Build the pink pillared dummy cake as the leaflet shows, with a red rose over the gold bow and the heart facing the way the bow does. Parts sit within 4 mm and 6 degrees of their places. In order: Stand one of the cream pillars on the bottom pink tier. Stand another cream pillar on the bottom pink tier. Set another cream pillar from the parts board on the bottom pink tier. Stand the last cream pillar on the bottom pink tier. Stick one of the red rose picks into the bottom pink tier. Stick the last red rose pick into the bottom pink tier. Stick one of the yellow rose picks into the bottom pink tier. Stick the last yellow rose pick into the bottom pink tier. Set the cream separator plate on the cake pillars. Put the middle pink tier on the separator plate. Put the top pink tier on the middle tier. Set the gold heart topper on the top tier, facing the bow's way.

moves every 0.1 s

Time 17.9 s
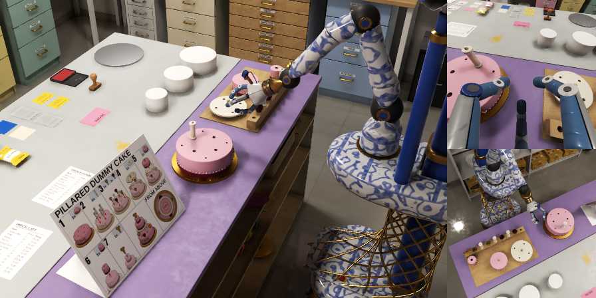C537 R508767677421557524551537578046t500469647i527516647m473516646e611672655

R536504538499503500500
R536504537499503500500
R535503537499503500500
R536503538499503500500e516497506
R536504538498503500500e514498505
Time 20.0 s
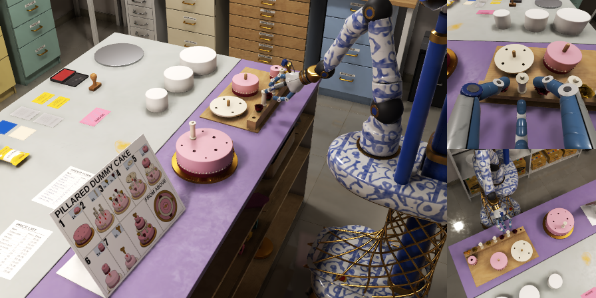C537 R546780719424557530559541570046t500469647i527516647m473516646e625673673

R489519505
R490515504
R492510504
R495505502
hold
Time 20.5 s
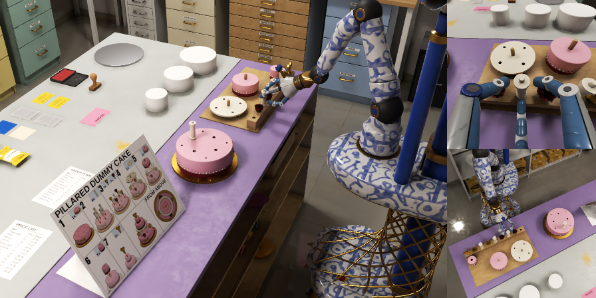C537 R542786720424557530559541570046t500469647i527516647m473516646e619678680

hold
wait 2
Rt500509500i494497500m502499500
Rt500507501i496497501
Rt500508501i496497501
Rt500508500i496497501
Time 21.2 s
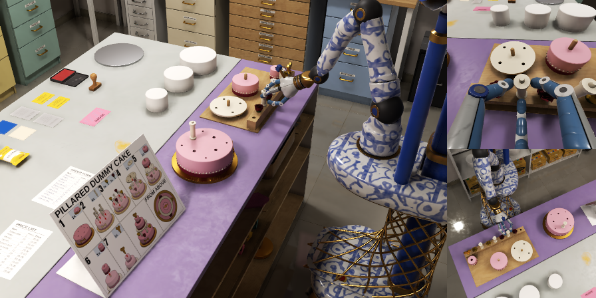C537 R542786720424557530559541570036t500477648i522513648m475515646e619678680

Ri495497501
Rt500504499i495497500
Ri494497500
Ri493496499
Ri493496499
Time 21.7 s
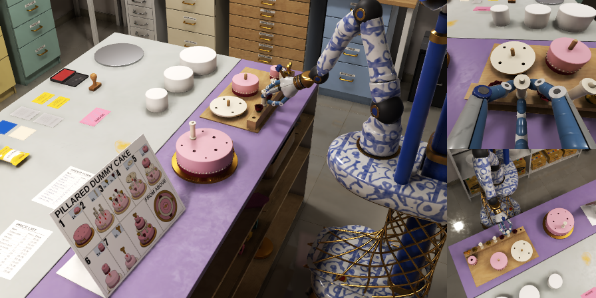C537 R542786720424557530559541570028t500482647i516509649m475515646e619678680

Ri492496498
Rt500502499
Rt500504499
R500498500t500505498
R500490500t500506498
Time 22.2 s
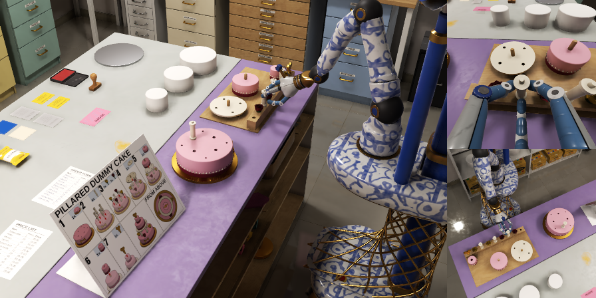C537 R542785721424557530559541570027t500482647i514510649m475515646e620677680

R500481500
R500470500
R500462499
R497458495500499500500
R493460490
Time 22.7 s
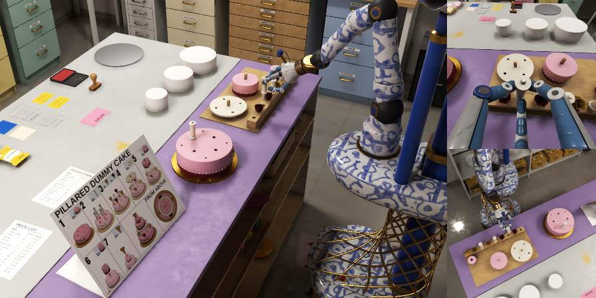C537 R541767719424557530559541570026t500483647i513511649m475515646e628670667

R485467480500498500500
R478475471501497500500
R472484463501497500500
R470492460501497500500
R469497458501496500500
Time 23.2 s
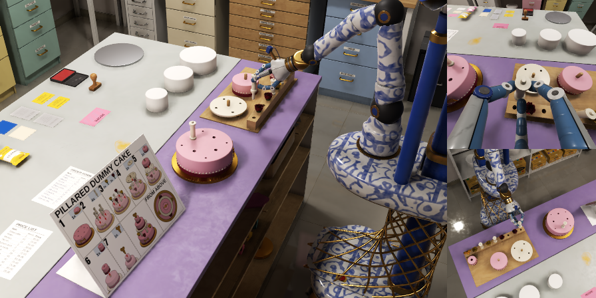C537 R528757702423557528555539573026t500483647i513511649m475515646e629667655

R468500457501496500500
R468501456501496500500
R468501456501496500500
R469501457501497500500
R469501457501497499500
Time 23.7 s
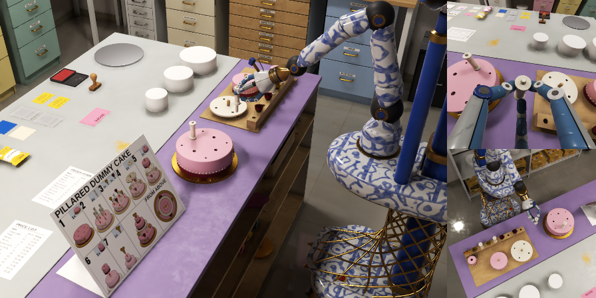C537 R511758679421557523551538578026t500483647i513511649m475515646e621668652

R468500457502496499500
R469500456502496500500
R469500456501496500500
R469500456501496500500
R469500456501497500500
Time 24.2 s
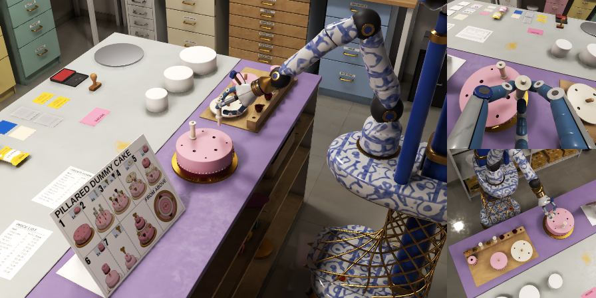C537 R493758656421558519545535582026t500483647i513511649m475515646e608672644

R469500456501497500500
R469500457502496500500
R470501459502496500500
R473503462501497500500
R476505467500498500500
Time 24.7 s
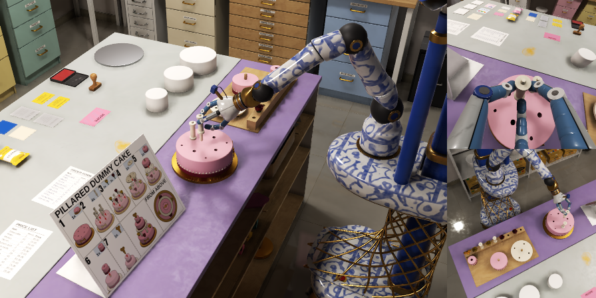C537 R477759634420558516541532585026t500483647i513511649m475515646e596679632

R483508477500498500500
R491509487
R496506495
hold
R500499500
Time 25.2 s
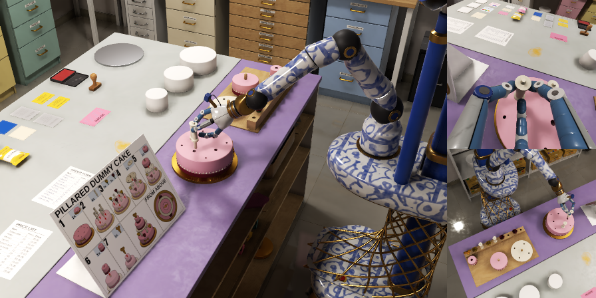C537 R473763629420558515540532586026t500483647i513511649m475515646e591683629

hold
hold
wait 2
R499505501501500501500
R498510501502500503500
R498510500
